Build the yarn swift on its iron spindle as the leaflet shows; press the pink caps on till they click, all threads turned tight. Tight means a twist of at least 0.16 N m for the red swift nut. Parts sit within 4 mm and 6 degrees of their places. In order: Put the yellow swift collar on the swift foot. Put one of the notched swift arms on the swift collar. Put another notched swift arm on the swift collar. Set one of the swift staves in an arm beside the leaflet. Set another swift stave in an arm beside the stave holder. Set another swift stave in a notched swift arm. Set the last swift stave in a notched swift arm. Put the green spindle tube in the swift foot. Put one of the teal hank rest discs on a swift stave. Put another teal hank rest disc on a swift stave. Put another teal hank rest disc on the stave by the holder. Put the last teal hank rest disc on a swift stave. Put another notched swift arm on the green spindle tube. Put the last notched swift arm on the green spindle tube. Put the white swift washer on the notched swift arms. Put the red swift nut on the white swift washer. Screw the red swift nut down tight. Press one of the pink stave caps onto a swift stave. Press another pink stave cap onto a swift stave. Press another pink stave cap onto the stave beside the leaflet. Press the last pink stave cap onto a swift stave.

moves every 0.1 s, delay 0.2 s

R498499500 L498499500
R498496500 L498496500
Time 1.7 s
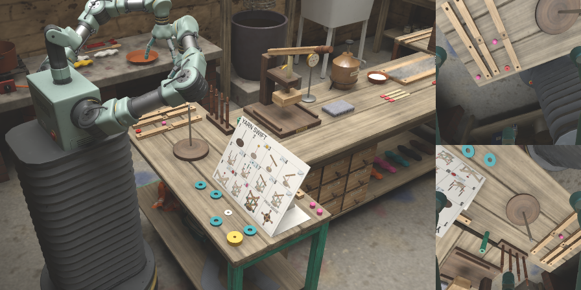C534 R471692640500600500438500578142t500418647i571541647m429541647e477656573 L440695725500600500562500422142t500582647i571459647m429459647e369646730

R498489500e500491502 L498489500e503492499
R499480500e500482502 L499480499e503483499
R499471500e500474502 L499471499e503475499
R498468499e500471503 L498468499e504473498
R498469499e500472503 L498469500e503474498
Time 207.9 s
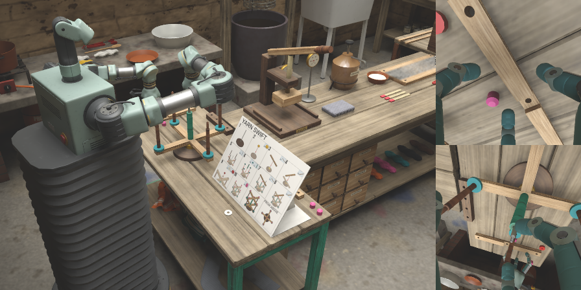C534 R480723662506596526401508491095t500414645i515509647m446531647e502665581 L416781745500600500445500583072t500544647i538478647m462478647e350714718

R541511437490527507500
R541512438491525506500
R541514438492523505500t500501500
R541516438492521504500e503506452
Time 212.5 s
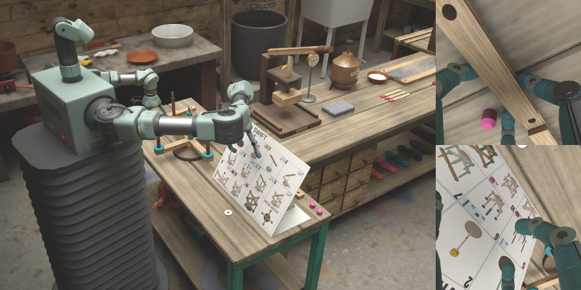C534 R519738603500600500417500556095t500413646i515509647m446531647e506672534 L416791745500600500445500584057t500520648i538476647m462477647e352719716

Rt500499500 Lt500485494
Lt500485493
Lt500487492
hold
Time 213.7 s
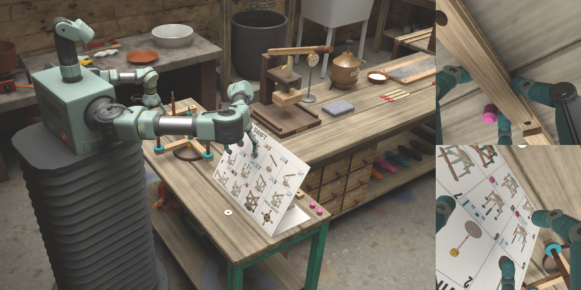C534 R519738603500600500417500555092t500431647i537521647m455526647e506672534 L416786745500600500446500584056t500512645i539471647m462471647e351716718

Rt500513500m503498500 L508434496499520500500
Rt500499500i499499500m502498500 L513428494499525501500
Rt500503500i492496499m509495499 L517428491499529501500
Rt500504500i500501500m501500500 L521431488498531501500
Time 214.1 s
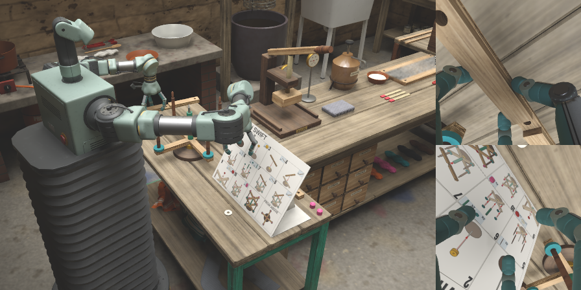C534 R519738603500600500417500556075t500452647i538522647m461523647e506672534 L418767744499600499463500593056t500512645i539471647m462471647e352703722

Rt500507499i495498499m506497499 L523437485498531501500
Rt500503499i504502500m497502500 L525441483498531501500
Rt500501500 L528446479498531501500
L530451475498531500500
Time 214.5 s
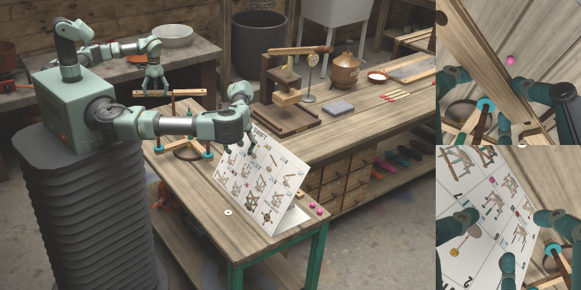C534 R519738603500600500417500556066t500456646i534520646m466520646e506672534 L425743740497600498499502600056t500512645i539471647m462471647e359688724

L532456470498531500500
L534460465498531500500
Rm499500500 L536466459498531500500
L538472454497531500500
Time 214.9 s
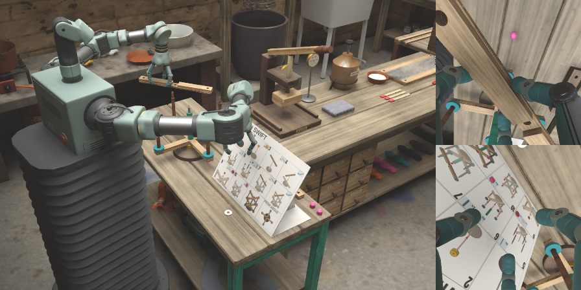C534 R519738603500600500417500556071t500456647i538522646m463522646e506672534 L436727731496600497536504593056t500512645i539471647m462471647e371676722

L538481448497530500500e544489481
L538490443497529500500
L534501444497526499500
R499499500 L527512450497521499500
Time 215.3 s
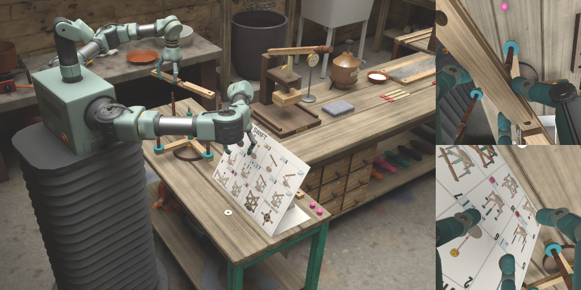C534 R520738603500600500417500556071t500456647i538522646m462522646e506671534 L450718715494600496568507573056t500512645i539471647m462471647e385670716

L518519463498515499500
L509522477499509499500
L503518490499505499500
L499510497
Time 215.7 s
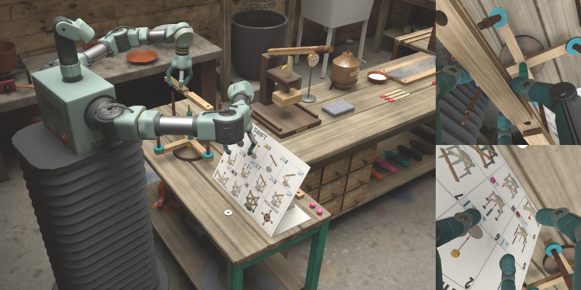C534 R520739603500600500417500555071t500456647i538522646m462522646e506671534 L460723698493600495584509554056t500512645i539471647m462471647e394674711

hold
hold
L499498500500500500500
hold
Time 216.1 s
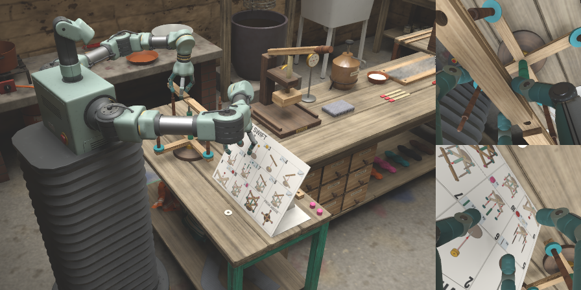C534 R520739603500600500417500555071t500456647i538522646m462522646e506671534 L460727697493600495585509551056t500512645i539471647m462471647e395676711

hold
L498499500
hold
hold
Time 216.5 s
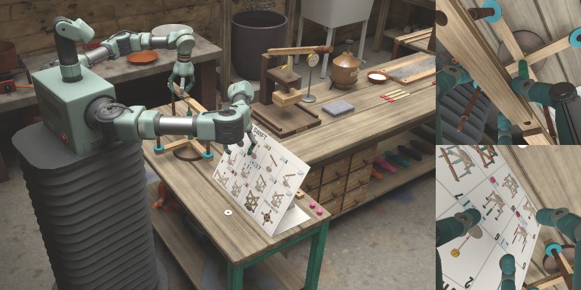C534 R520739603500600500417500556071t500456647i538522646m462522646e506671534 L460727697493600495585509551056t500512645i539471647m462471647e395676711

R497499500
hold
hold
R498498500
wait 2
L498499499
L498501499499500501500
L498504499
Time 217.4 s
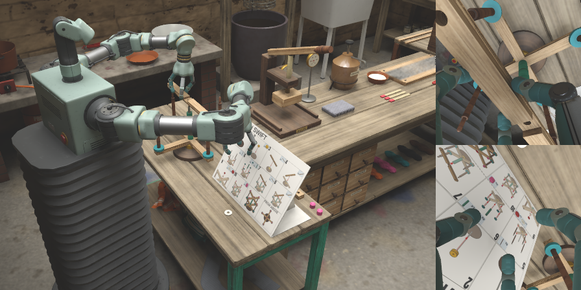C534 R519739603500600500417500556071t500456647i538522646m462522646e506671534 L460727697493600495585509551056t500512645i539471647m462471647e395676711

L499505499499499502500
L499505500499499501500
L499505500
L498505500
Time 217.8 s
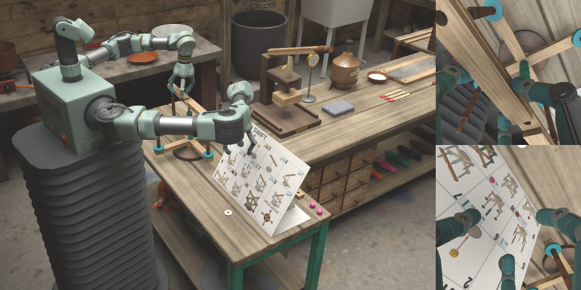C534 R519739603500600500417500556071t500456647i538522646m462522646e506671534 L460729697491599494585511552056t500512645i539471647m462471647e396677710

L498505500
L498505500
L498505500
L498505499
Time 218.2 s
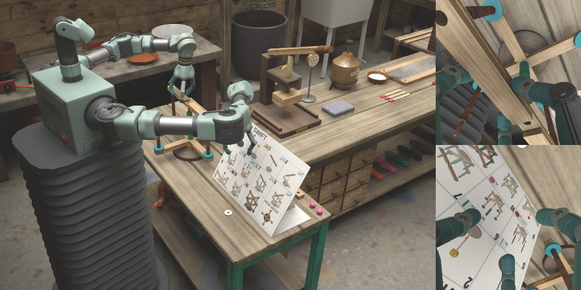C534 R519739603500600500417500556071t500456647i538522646m462522646e506671534 L460731697491599494585511552056t500512645i539471647m462471647e396678710

L498505499
L498504500
hold
L498500500
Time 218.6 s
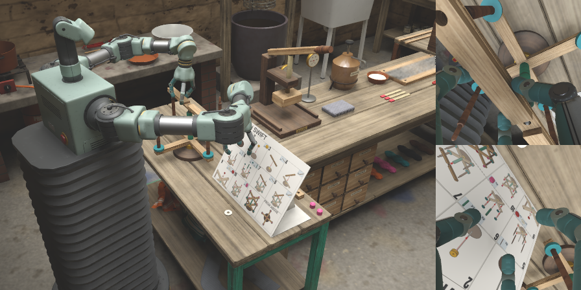C534 R519739603500600500417500555071t500456647i538522646m462522646e506671534 L460733697491599494585511552056t500512645i539471647m462471647e396680710

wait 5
L498498500
hold
hold
L498502500
L498506500
L498509500
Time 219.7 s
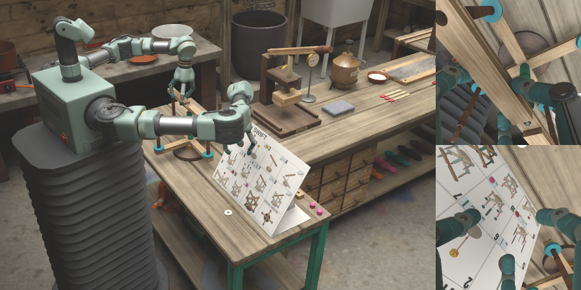C534 R519739603500600500417500556071t500456647i538522646m462522646e506671534 L460734697491599494585511552056t500512645i539471647m462471647e395680710

L498509500
L498509500
L498509500
hold
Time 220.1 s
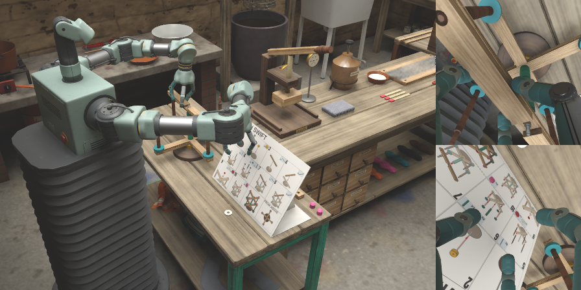C534 R519739603500600500417500556071t500456647i538522646m462522646e506671534 L460737697491599494585511552056t500512645i539471647m462471647e395682710

hold
hold
hold
Lt500506503i516491499m484491499
Lt500509505i519489498m481489498
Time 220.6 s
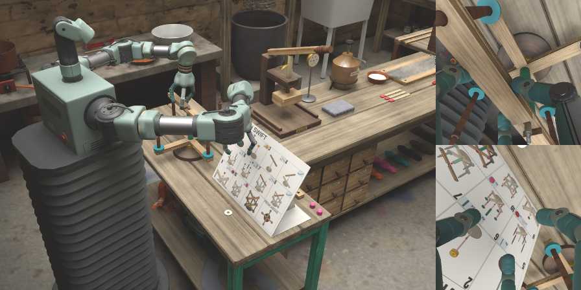C534 R519739603500600500417500556071t500456647i538522646m462522646e506671534 L460739697491599494585511552056t500512645i539471647m462471647e395684710

Lt500511505i519489497m481489497
L499499500t500502501i511496499m489495499
Lt500496498i502503501m497503501
Lt500494498i498506502m502506502
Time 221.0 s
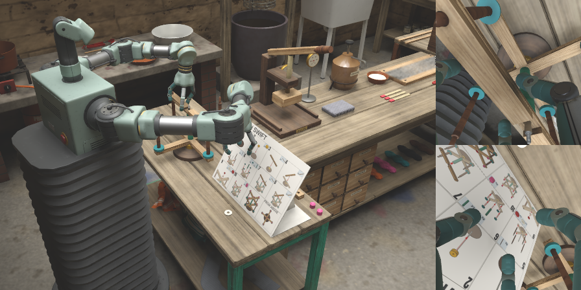C534 R519739603500600500417500555071t500456647i538522646m462522646e506671534 L460739697491599494585511552091t500522650i557461645m443461645e395684710

Lt500496498i497505501m503506501
Li498503501
Li499502500
hold
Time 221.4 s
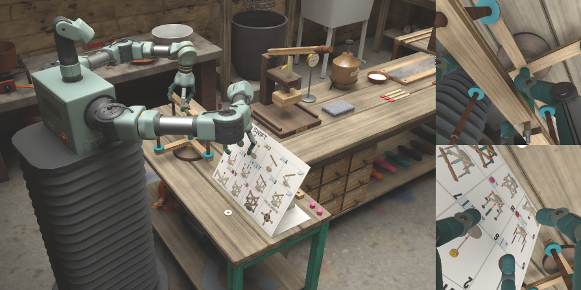C534 R519739603500600500417500555071t500456647i538522646m462522646e506671534 L460739697491599494585511552083t500516647i557466647m443466646e395684710

hold
R502498497500503500500 L498488500
R505498494500506500500 L497475500500499500500
R507498492500509500500 L495461502501491500500
R507499491500511500500 L492455504502481500500e497478502
R507499491500510500500 L485454509503471500500e490480506
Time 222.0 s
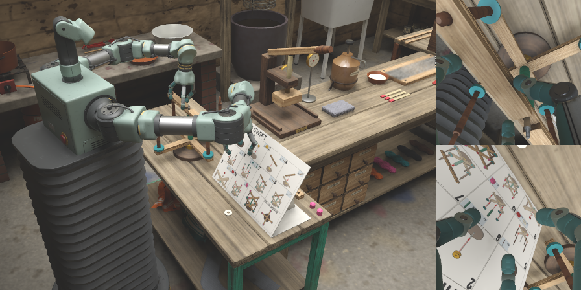C534 R521739602500600500419500559071t500456647i538522646m462522646e505672533 L460734697491599494584511553082t500515647i556467647m443467646e395679711

R506498492500509500500 L478458514503465501500
L471464519503462501500
L467472521504461501500
R499499500 L466480522504461501500
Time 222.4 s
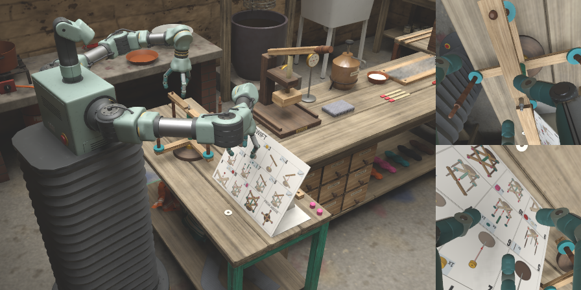C534 R524738599499600500427500568071t500456647i538522646m462522646e505672531 L455719700493600494561509579082t500515647i556467647m443467646e389672714

L466485523504461501500
L466489523503460501500e469498512
L466491523503460500500e469494511
L466494523503460500500e468495510
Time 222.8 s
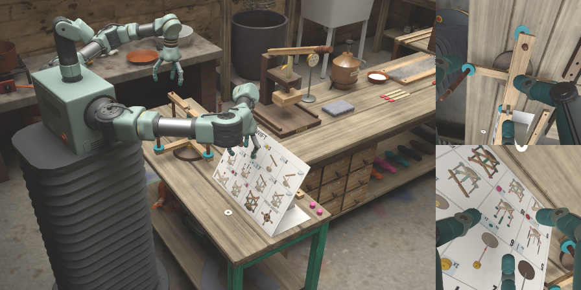C534 R524739599499600500427500569071t500456647i538522646m462522646e505672531 L444712708494600496517505598082t500515647i556467647m443467646e378671719

L465495523503461500500
L465497523502461500500
L464498524502460500500e468501507
L463499525502460500500
